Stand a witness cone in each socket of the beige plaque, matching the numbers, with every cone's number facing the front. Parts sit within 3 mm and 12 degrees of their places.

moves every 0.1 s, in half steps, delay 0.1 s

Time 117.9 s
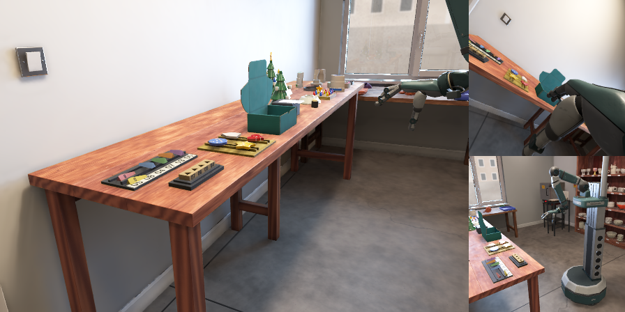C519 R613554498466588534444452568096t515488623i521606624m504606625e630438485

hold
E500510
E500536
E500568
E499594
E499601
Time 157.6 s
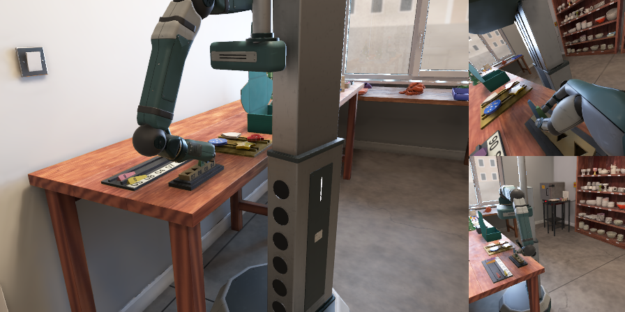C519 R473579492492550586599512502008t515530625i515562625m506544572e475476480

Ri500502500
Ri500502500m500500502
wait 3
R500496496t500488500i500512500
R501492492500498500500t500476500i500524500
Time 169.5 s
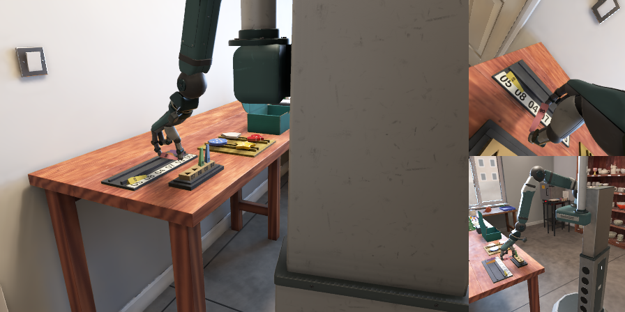C519 R449577493508599512414501551041t515507625i515582626m506544569e498443453

hold
hold
hold
hold
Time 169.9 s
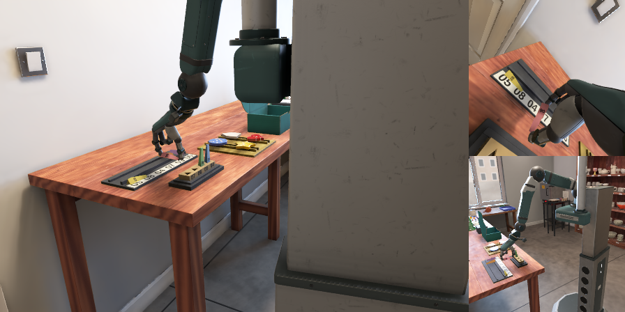C519 R449577494508599512414501551041t515507625i515582626m506544569e498443453

hold
hold
R489502506 B500500500
R476504516500498500500
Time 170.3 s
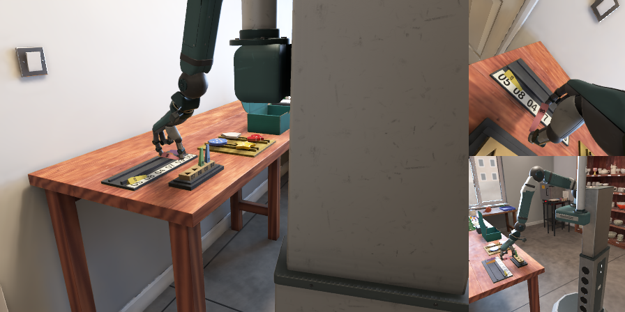C519 R450577494508599511414501552041t515507625i515582626m506544569e498443453

R456506527501496498500t499504500
R442508534501494498500
R436512538501494498500
R439516537
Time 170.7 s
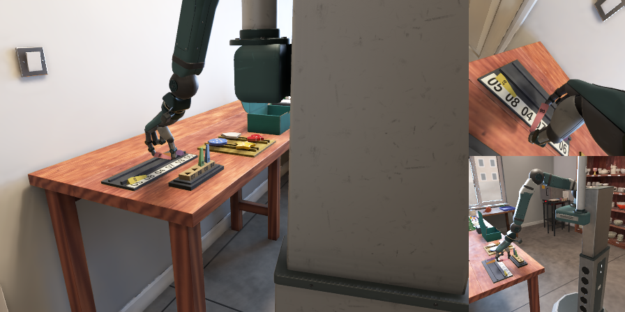C519 R442579499509599512413502549041t515507625i515582626m506544569e496449454

R448520530502496501500
R461522520
R475522513
R486520507
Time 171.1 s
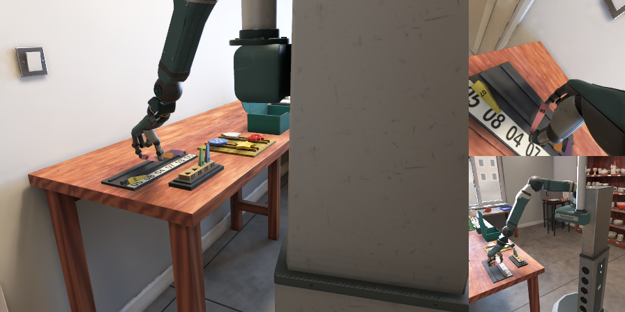C519 R431583505509599513412502547041t514507625i515582626m506544569e493459455

R495514502
R500508500500500500500t500503500i500497500
R500502500t500501500i500499500
Rt500499500i500501500
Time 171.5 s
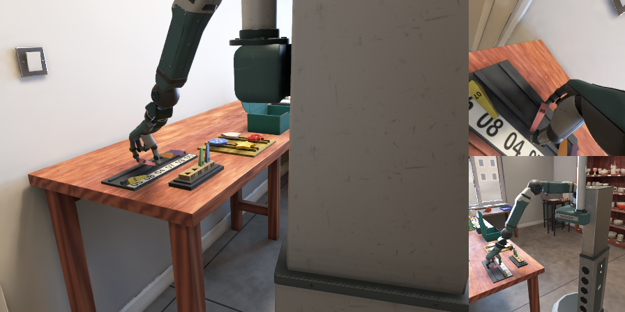C519 R429586506509599513412502547041t514507625i515582626m506544569e493463455

Rt500497500i500503500
Rt500496500i500504500
hold
Rt501500500i500506500m500500502
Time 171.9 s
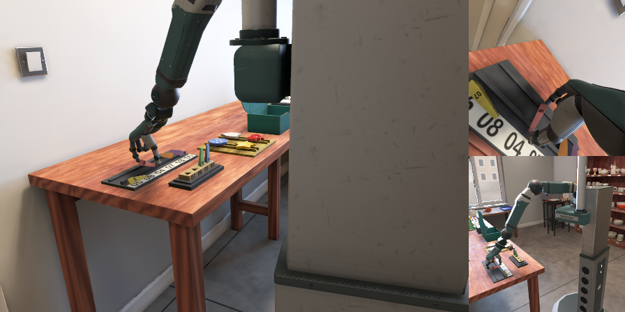C519 R429586506509599513412502547045t514504625i515585626m506544569e493463455

Rm500500504
Rt501500500m500500504
Rm500500503
Rm500500502
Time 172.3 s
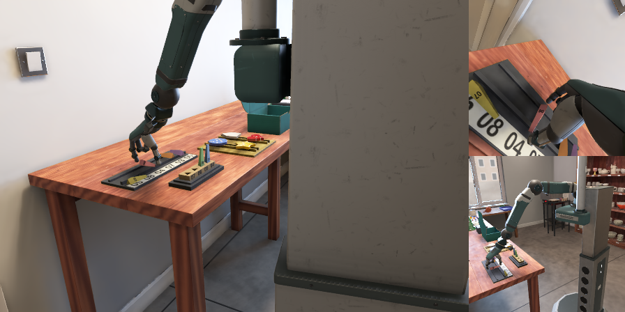C519 R429586506509599513412502547048t515504625i515590626m506544571e493463455

hold
hold
R500492500
R501480498
R506462492503498499500
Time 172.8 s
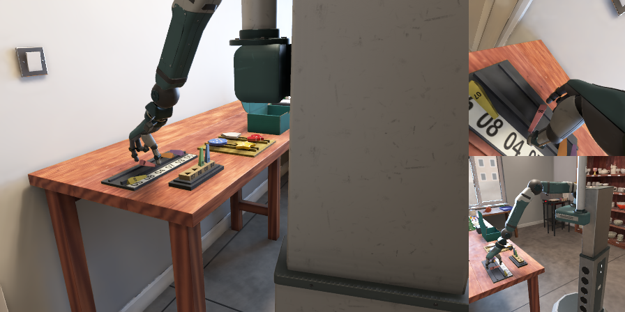C519 R429585506509599513412502547049t515503625i515591626m506544574e493463455

R512448481503494499500t500503500i500495500
R522438464505490498500t500509500i500489500
R533438449510484498500i500489500
R543450431512480497500t500508500i500489500
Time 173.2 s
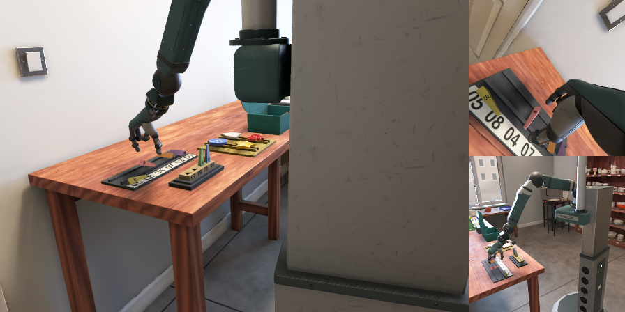C519 R432574501509598516409501542040t515508625i515583626m506544574e494452453

R548464418512476497500t500508500i500488500
R554478410513474495500t500508500i500488500
R557484407515472496500t500508500i500494500
R561488409517472496500t500510500i500495500
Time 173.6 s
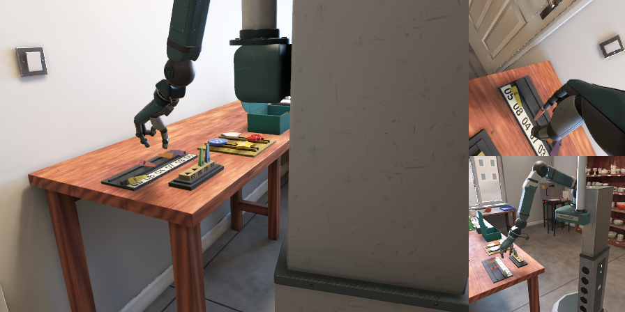C519 R442567485507596528403500526024t515518625i515570626m506544574e496437446

R562488411517472496500t500502499i500495499
R560488415515474496500t500506498i500490498m500500498
R557490422515476496500t500503499i500498499m500500501
R547492442511482496500t500507499i500496499m500500499
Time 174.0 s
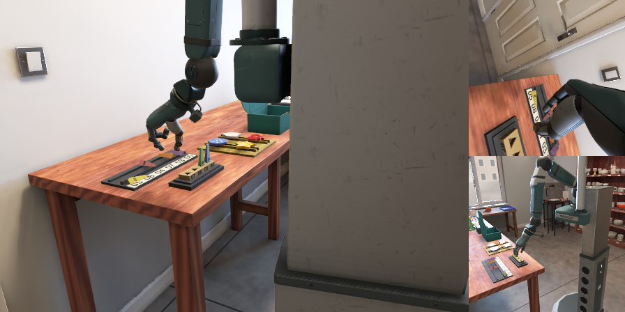C519 R455564467502592540400500507013t515525624i515562624m506544573e497429439

R532494461507488499500t500502501i500504501m500500501
R515498480503494499500t500501500i500500501
Rt500504499i500496499m500500498
Rt499500500i500502500m500500501
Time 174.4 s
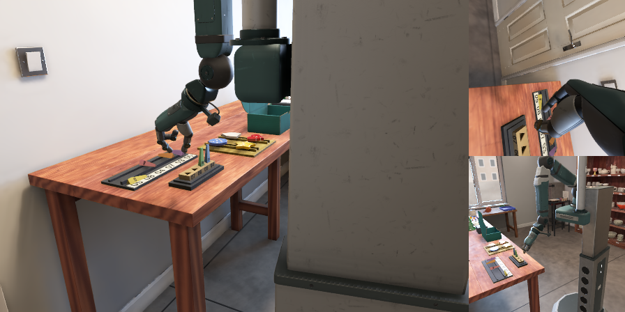C519 R460563460500589545400501499011t515528624i516564625m506544574e497427436

R500500500500500500500t500499501
Rt500498501
B501500500
B508500500
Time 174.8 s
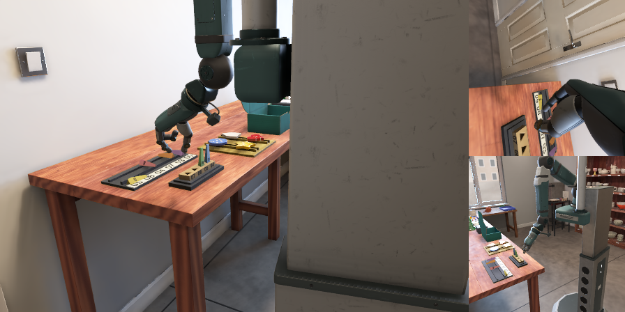C519 R460563460500589545400501499012t515528624i516565625m506544575e497427436

B521500500
B537500500
B550500499
B558500499
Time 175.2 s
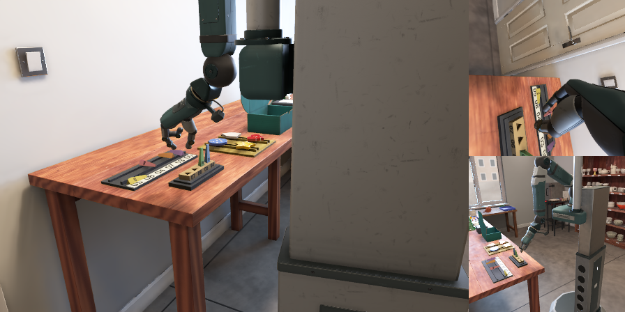C519 R463563470500589545400501499012t515528624i516565625m506544575e499427444

B561500499
B559500499
B553500499
B542500499
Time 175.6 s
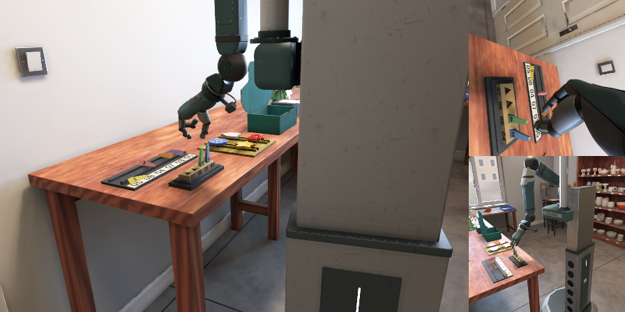C519 R469563492500590545400501499012t515528624i516565625m506544575e506427467

B529500499
B514500500
B507500504
B510500513
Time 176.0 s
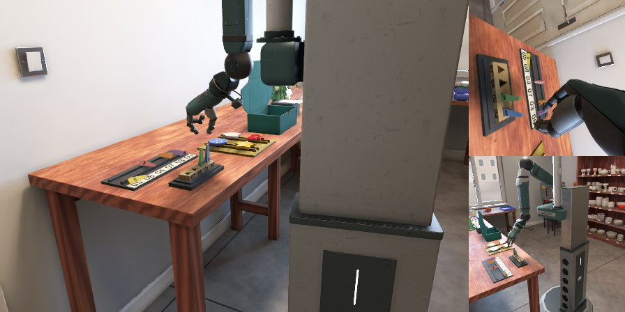C519 R473563505500590544400501499012t515528624i516565625m506544575e509427480

B520500525
B530501535
B539502545
R498500499 B547502553
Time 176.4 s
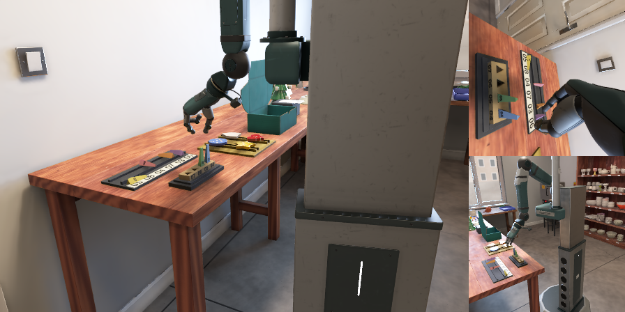C519 R470563506497590544400501491012t515528624i516565625m506544575e508427484

B554503560
B560503567
B565504573
B569505577
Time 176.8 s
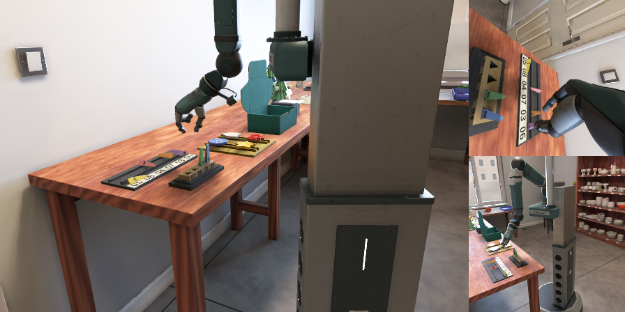C519 R462563510489590543403501474012t515528624i516565625m506544575e504427494

B572505582
B573506582
R500500500 B573506582
B572506580
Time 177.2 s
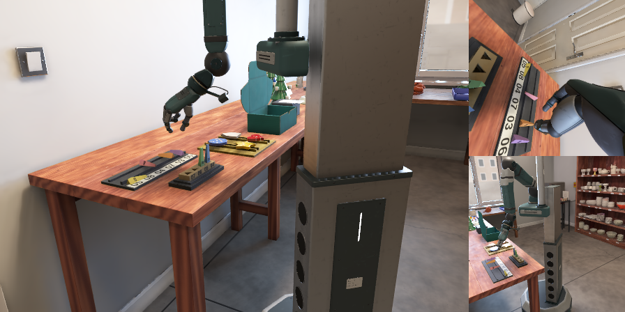C519 R451563512479590539412501452012t515528624i516566625m506544575e496427507

B570505576
B567505573
B562504569
B556504563
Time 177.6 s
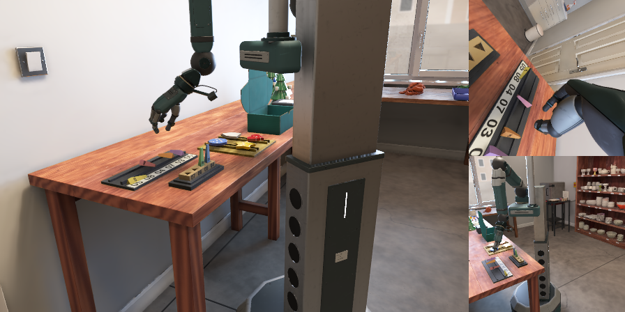C519 R440563513471590534425501433012t515528624i516566625m506544575e485426518

B549503555
B542503546
R500500500 B534502536
B525501526
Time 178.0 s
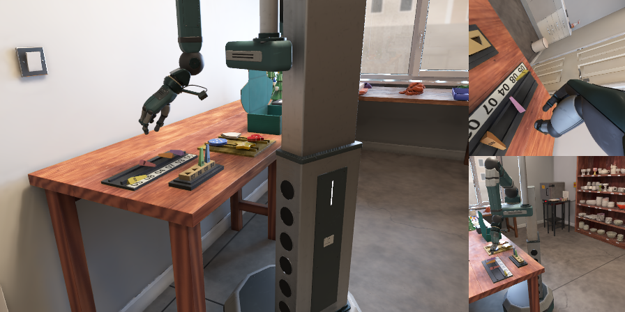C519 R433563512466590529437501423012t515528624i516566625m506544575e476426524

B516501516
R502500501
hold
hold
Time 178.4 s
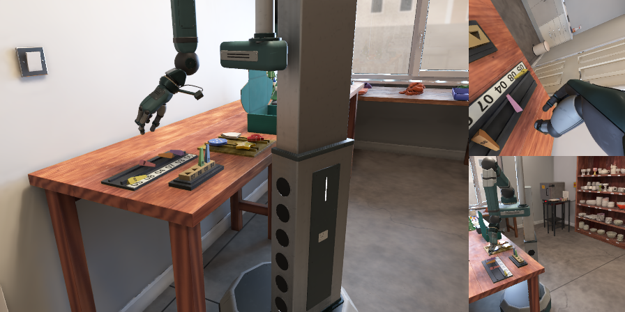C519 R431564513465590528439501420012t515528624i516566625m506544575e472427526

hold
hold
hold
hold
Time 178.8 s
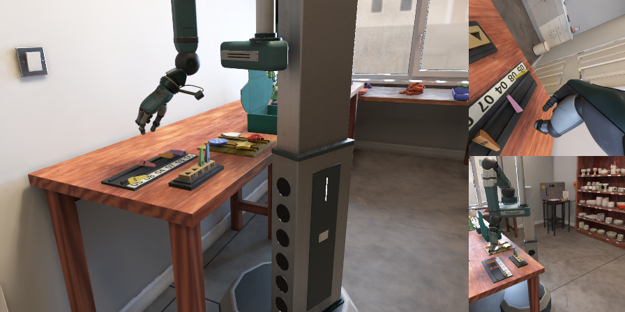C519 R431563512465590528440501420012t515528624i516566625m506544575e472427526

hold
hold
hold
R500514492
R498530484499498502500
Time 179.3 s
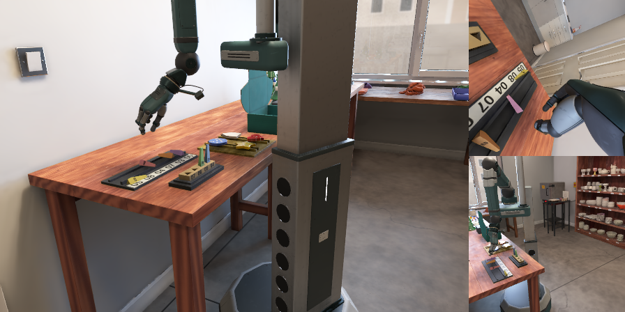C519 R431563512465590527440501420012t515528624i516566625m506544575e472427526

R497548474497496503500
R496560468497496503500
R497568474497496503500
R500566484
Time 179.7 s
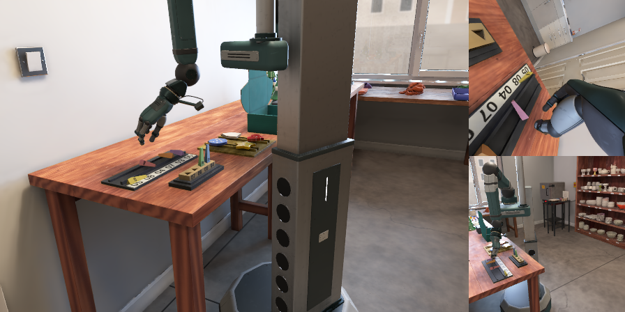C519 R430572507463590525442499419012t515528624i516566625m506544575e468436522

R502558493
R501548498
R502536499
R502526499
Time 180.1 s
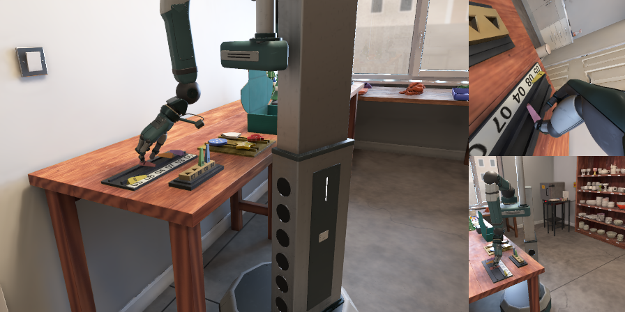C519 R430585505462589524442497418012t515528624i516566625m506544575e464448518

R502516499
R500510500
hold
hold
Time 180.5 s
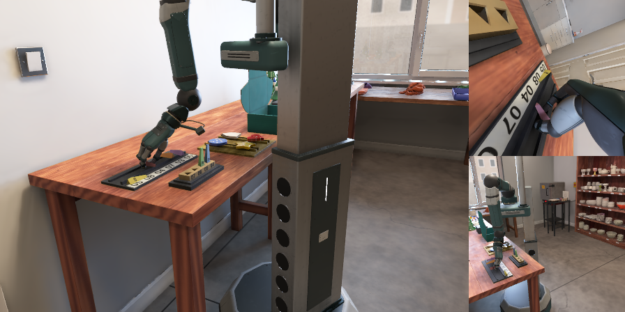C519 R430589505462589524442497418012t515528624i516566625m506544575e463453518

Rt500506500i500497500
hold
Rt500506500i500496500
Rt501505500i500496500
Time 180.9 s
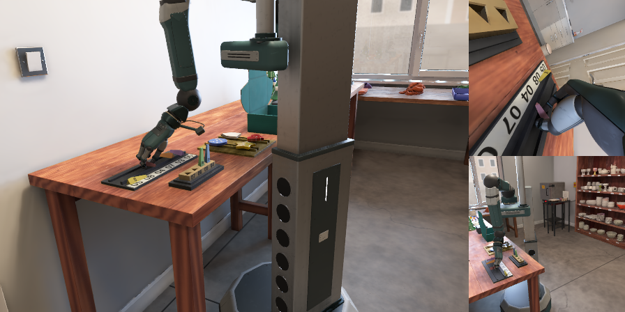C519 R430589505462589524442497418006t515532625i516563625m506544575e463453518

Rt501505500i500496500
Rt501505500i500498500
Rt501503499i500498499m500500499
Rm500500497
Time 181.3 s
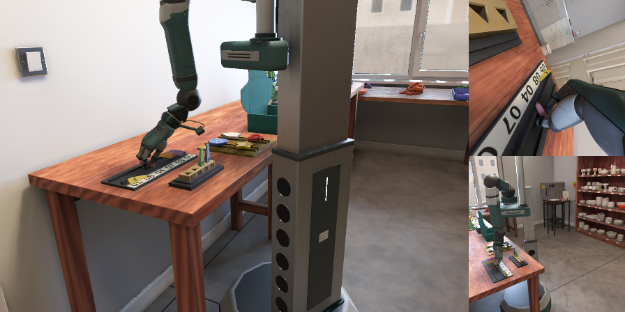C519 R430589505462589524442497418003t515535625i516561626m506544575e463453518

hold
Rm500500497
hold
hold
R502498499
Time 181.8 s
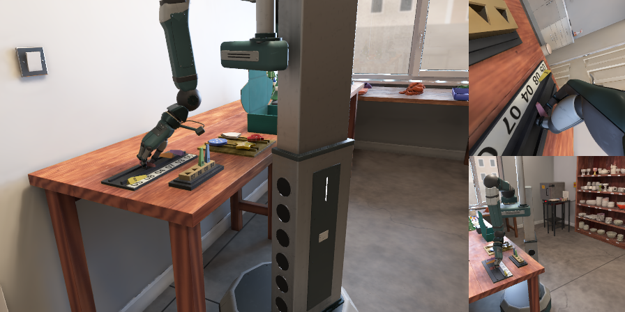C519 R430589505462589524442497418003t515535625i515561625m507544571e463453518

R502494499
R500486500
R499476498502498499500
R503466497509494494500
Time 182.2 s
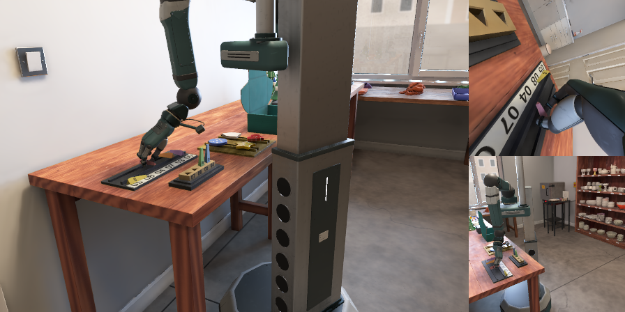C519 R430587505462589524442497418003t515535625i515561625m507544571e463451518

R507460494515490488500
R510456491524482479500
R515458486530474472500
R518462483537466466500t499502499
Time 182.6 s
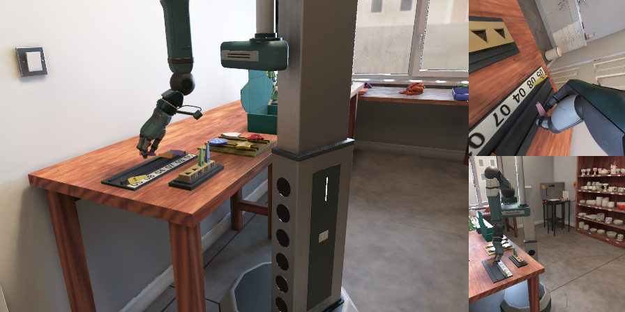C519 R432579504469590532452514414003t515535625i515561625m507544571e467441518

R524468481539462461500
R527476478538458457500
R531484475536456457500
R534494473534454456500
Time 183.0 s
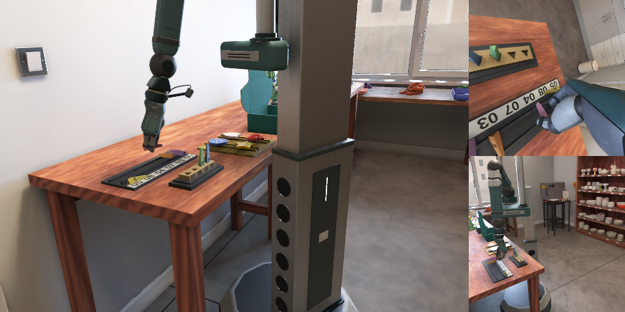C519 R437573501482585549485546413003t514534624i515561625m507544571e474431517

R536500472532454455500
R538502472532454455500
R539502473529454453500
R539502475527452454500
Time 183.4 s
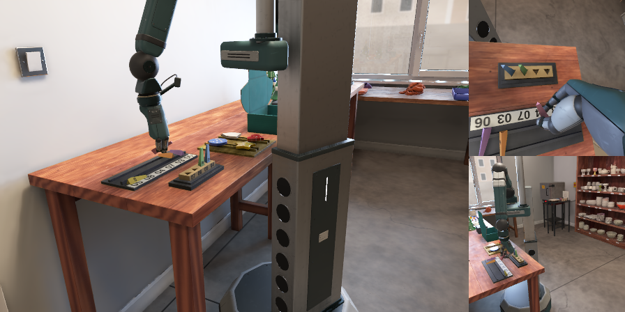C519 R445572496489577562530562428003t514535624i515561625m507544571e475436509

R538502478525454452500
R539502482524456450500
R541504481524458448500
R541504481522460449500
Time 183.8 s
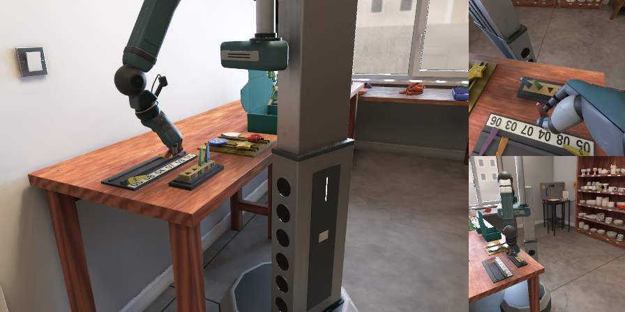C519 R453572491492569572571555455003t514535624i515561625m507544571e475449500

R541506481520462449500
R541510481519466454500
R543512481516470457500
R537514484514476465500
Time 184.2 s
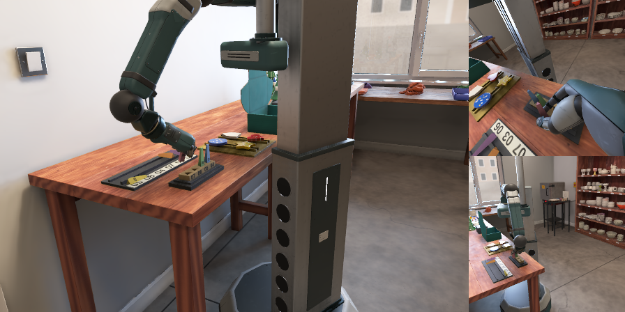C519 R461573487494561579594530484003t514535624i515561625m507544571e477467492

R531514486511480472500
R522510490507486480500
R515506494505492486500
R508504498
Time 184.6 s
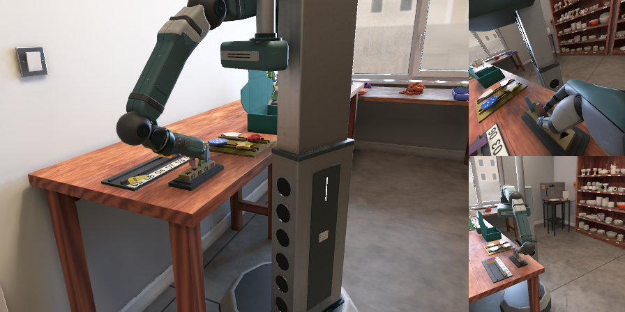C519 R467576484494557582599513498003t514535624i515561625m507544571e482481488

hold
R500500500500500500500
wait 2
R501502502
R502506501499500498500
